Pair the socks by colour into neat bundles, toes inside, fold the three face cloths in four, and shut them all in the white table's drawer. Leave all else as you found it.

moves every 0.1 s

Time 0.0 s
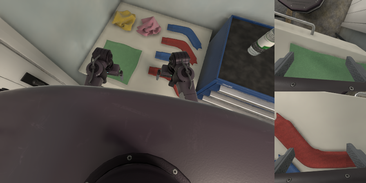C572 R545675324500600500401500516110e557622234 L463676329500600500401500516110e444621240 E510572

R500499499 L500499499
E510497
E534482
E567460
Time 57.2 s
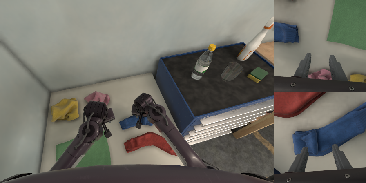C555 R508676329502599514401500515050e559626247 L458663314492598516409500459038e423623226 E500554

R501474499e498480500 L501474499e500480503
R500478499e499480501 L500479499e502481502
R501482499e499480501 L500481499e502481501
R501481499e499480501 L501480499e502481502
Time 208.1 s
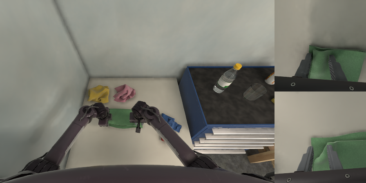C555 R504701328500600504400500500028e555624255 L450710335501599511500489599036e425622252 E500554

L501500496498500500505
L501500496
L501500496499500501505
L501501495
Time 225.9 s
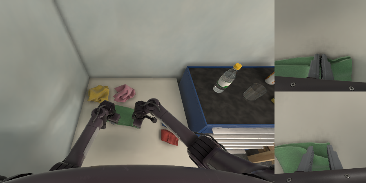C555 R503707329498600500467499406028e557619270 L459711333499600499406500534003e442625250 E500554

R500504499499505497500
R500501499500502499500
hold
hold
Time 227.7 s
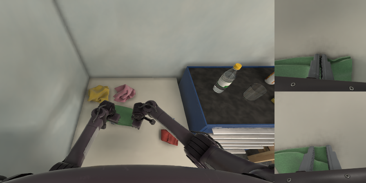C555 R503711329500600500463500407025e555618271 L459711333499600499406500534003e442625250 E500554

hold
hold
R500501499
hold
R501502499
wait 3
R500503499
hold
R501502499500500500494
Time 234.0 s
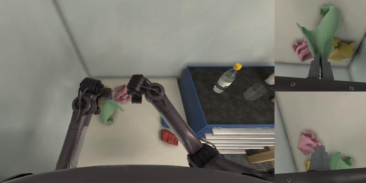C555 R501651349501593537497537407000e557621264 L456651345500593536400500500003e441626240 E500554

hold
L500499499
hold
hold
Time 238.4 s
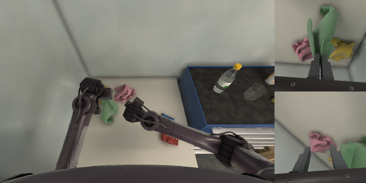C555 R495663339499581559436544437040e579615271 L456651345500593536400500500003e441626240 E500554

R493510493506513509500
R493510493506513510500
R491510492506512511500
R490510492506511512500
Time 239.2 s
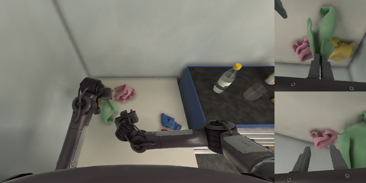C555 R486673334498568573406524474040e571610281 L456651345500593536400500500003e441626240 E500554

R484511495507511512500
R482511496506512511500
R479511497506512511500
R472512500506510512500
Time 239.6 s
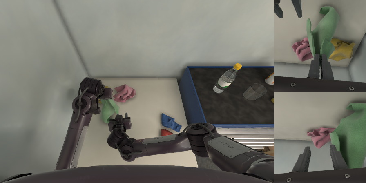C555 R477678333500560580401509493040e557613280 L456651345500593536400500500003e441626240 E500554

R469511503505508511500
R480507501503505507500
hold
hold
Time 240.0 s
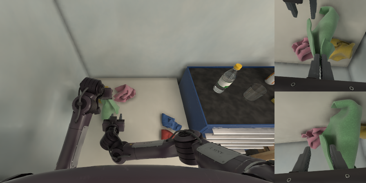C555 R470681334500557582400500500040e546615275 L457651346500593536400500500003e442626240 E500554

hold
hold
hold
R500499499
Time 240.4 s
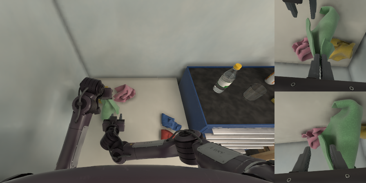C555 R470681334500557582400500500040e546615275 L456651346500593536400500500003e441626240 E500554

hold
hold
hold
hold
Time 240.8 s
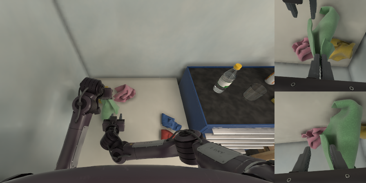C555 R470681334500557582400500500040e546615275 L457651345500593536400500500003e441626240 E500554

hold
hold
hold
hold
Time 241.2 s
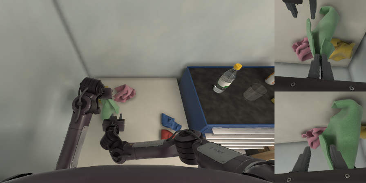C555 R470681334500557582400500500040e546615275 L457651346500593536400500500003e441626240 E500554

hold
hold
hold
Re501497505
Re502493512
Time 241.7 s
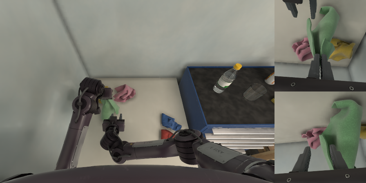C555 R470681334500557582400500500040e546614276 L457651346500593536400500500003e441626240 E500554

Re502491514
Re502491514
R501501501e501493510
R501504506
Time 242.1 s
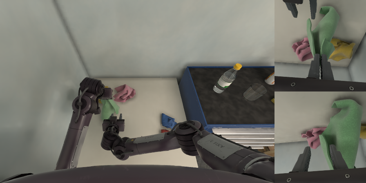C555 R470681334500557582400500500040e547611281 L457652345500593536400500500003e441626240 E500554

R500506510
R499507510
R499507510
R499507510
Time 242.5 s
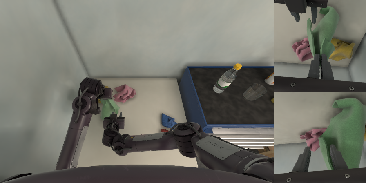C555 R469685339500557582400500500040e545612279 L457652345500593536400500500003e441626240 E500554

R500507511
R500507511
R500507510
R500506510
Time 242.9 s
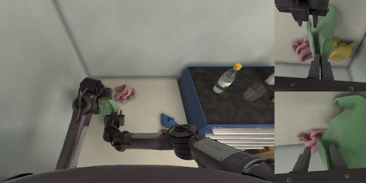C555 R469688345500557582400500500040e541612278 L457652345500593536400500500003e441626240 E500554

R500505508
R500502503
hold
hold
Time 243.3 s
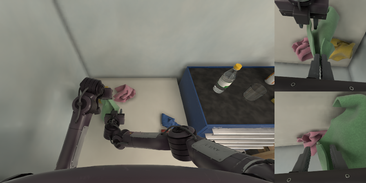C555 R469690347500557582400500500040e540612277 L457652345500593536400500500003e441626240 E500554

hold
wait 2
R502498500
hold
hold
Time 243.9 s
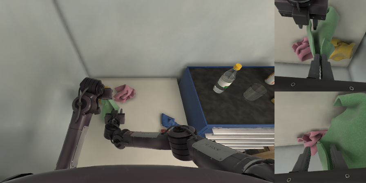C555 R469690347500557582400500500040e540612277 L457652345500593536400500500003e441626240 E500554

hold
R501499499500500500487
hold
hold
hold
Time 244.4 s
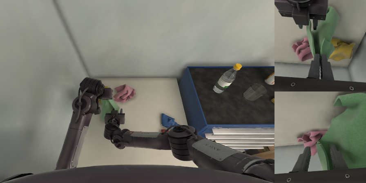C555 R469690347500557582400500500039e540612277 L457652345500593536400500500003e441626240 E500554

hold
hold
R501499499500500500486
hold
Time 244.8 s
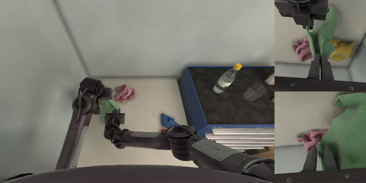C555 R469690347500557582400500500013e540612277 L457652345500593536400500500003e441626240 E500554

hold
hold
R501499499500500500493
R501499499500500500493
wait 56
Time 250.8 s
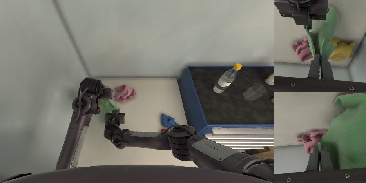C555 R469690347500558582400501500004e540612277 L457652345500593536400500500003e441626240 E500554

Re500498504
R500499499e501493511
Re501489516
R501499499e500487516
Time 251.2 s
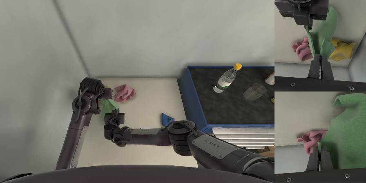C555 R469689347500557582400501500004e540609281 L457651345500593536400500500003e441626240 E500554

Re499486515
Re497486514
Re495487512
Re493487510
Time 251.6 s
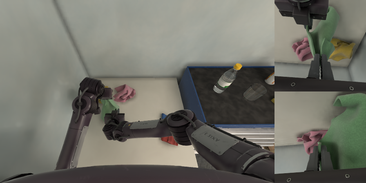C555 R469689347500557582400501499004e539603288 L457651345500593536400500500003e441626240 E500554

Re491487508
R502498499499499500500e492487509
R508496499497496497500e505488512
R513493498495493494500 L501498499
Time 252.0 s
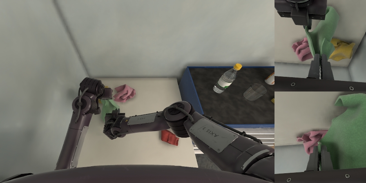C555 R470689347499559581400502496004e538597292 L457652345500593536400500500003e441626240 E500554

R516491498494491492500 L502497499
R515490499493491492500 L502497499501500500500
R514490499493491492500 L501497499
R513490499494491492500 L500497498
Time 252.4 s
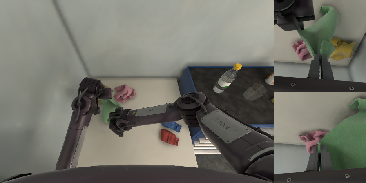C555 R476685347495567574403513482004e548592298 L456651345500593537400500500003e441626240 E500554

R512490499494491492500 L501497498
R511490499494491492500 L501497499501500500500
R511489499494490492500e510488508 L501496500
R510489499495490492500 L501496499
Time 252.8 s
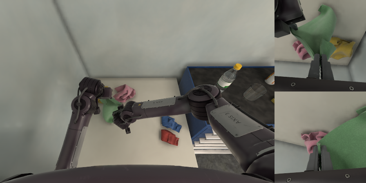C555 R481681346494574567409523466004e555587302 L457650345500593537400500500003e441626240 E500554

R509489500495490492500 L501496499
R509489499495490492500 L501496499501500500500
R509489500496491492500 L501496500
R508489500496490492500 L501496500
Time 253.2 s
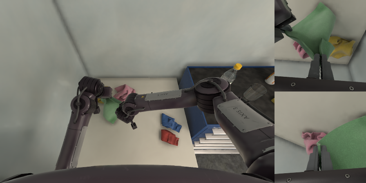C555 R485676347493579561418531451004e559582304 L457648345500592538400500500003e441626240 E500554

R508489500496490492500 L501496500501500500500
R507488501496490492500 L501496500
R507487501495490492500 L501495499
R507486501495490492500e499485505 L501494500501499500500
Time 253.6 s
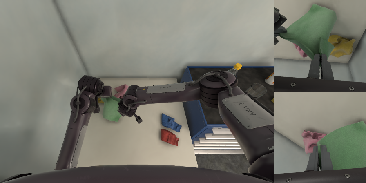C555 R488671347494584554431536437004e561577306 L457647346500592539400500500003e441626240 E500554

R508487501496490491500e497485505 L501495500
R508486501496490491500e499485505 L501495500501500500500
R507485501496490492500 L502495500
R508484501496490492500 L502494500501500500500
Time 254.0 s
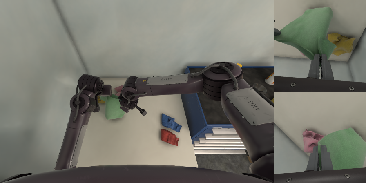C555 R491665348497588548447540425004e560571308 L457645347500592540400500500003e441626241 E500554

R508484501496490492500 L502494500
R508482502497490493500 L501494501
R508480502498489494500 L502494501501500500500
R508479502498488494500 L502494501502500500500
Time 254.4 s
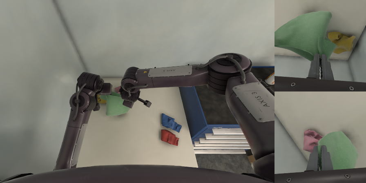C555 R494657349500590544465541416004e562564310 L458642347500591541400500500003e441626242 E500554

R507477502499488494500 L502493501
R507475502499488494500e505480502 L502492502
R507473503499489494500e505480502 L503492502501500500500
R507473504499489495500e506480501 L503493502
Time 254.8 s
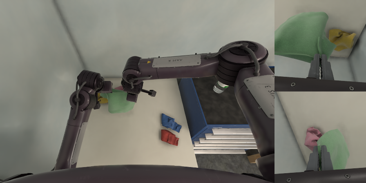C555 R497647351500591542484542410004e565556311 L458640349500591542400500500003e441626244 E500554

R507472503499488495500 L503492503502499501500
R507474503499489495500 L503492503
R504484501499494497500 L502495500501500500500
hold
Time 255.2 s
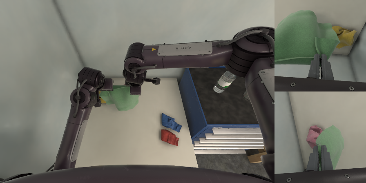C555 R499636353500591541500541409004e567548310 L460636350500590544400500500003e440626246 E500554

hold
hold
hold
L500500499
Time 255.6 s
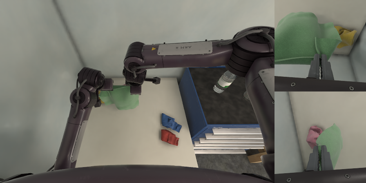C555 R499636353500591540500540409004e567548310 L460636350500590544400500500003e440626245 E500554

hold
hold
hold
hold
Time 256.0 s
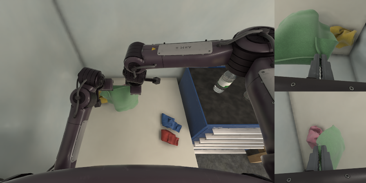C555 R499636353500591540500540409004e567548310 L460637350500590544400500500003e440626245 E500554

hold
hold
hold
hold
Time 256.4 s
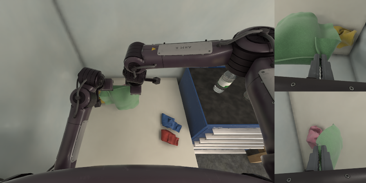C555 R499636353500591540500540409004e567548310 L460637350500590544400500500003e440626245 E500554

hold
hold
hold
hold
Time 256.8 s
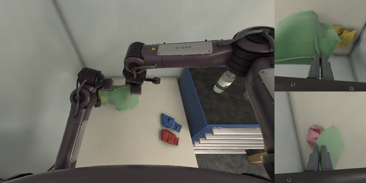C555 R499636353500591540500540409004e567548310 L460637350500590544400500500003e440626245 E500554

hold
hold
hold
hold
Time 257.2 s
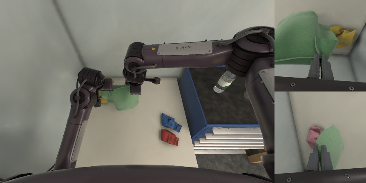C555 R499636353500591540500540409004e567548310 L460637350500590544400500500003e440626245 E500554

hold
hold
hold
hold
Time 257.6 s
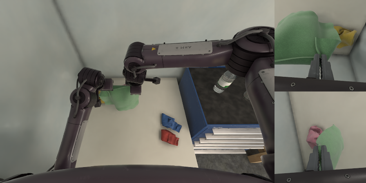C555 R499636353500591540500540409004e567548310 L460637350500590544400500500003e440626245 E500554

hold
hold
hold
hold
